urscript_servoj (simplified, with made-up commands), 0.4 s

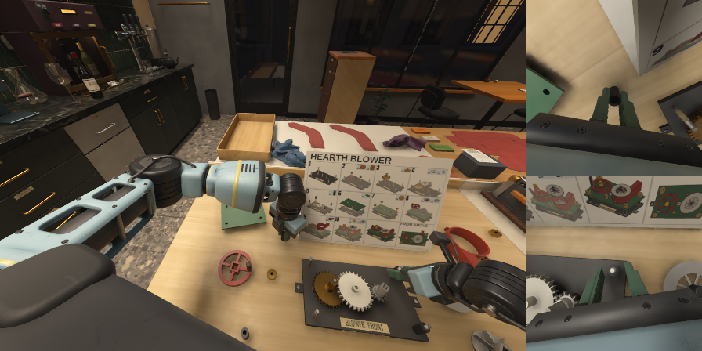R joints 87 62 -84 116 -124 54 31, 499 -251 43, 41 24 -88, 51 -86 0, 36. L joints 101 22 -95 90 77 -80 39, 502 78 30, 0 0 -100, -50 -86 0, 17. Torso joints 424. Base. Camera 184 30 561, 71 27 -65, 36 -93 0
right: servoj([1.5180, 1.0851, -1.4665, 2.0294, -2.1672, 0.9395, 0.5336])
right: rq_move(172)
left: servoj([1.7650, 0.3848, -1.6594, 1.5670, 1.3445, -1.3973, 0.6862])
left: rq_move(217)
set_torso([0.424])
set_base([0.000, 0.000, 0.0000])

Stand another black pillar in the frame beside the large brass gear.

right: servoj([1.6451, 1.1119, -1.3994, 2.1262, -1.9684, 1.1825, 0.5127])
left: servoj([1.8235, 0.3071, -1.6197, 1.6430, 1.3902, -1.4905, 0.7038])
left: rq_move(255)
